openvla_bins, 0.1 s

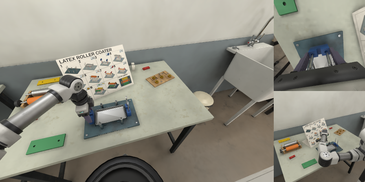R -256 129 593, 1 70 71, -27 -69 68, 68. Base. Head -15 45. Camera 579, 0 -71 -71

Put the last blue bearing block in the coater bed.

128 129 129 128 128 128 126 128 128 128 128 128
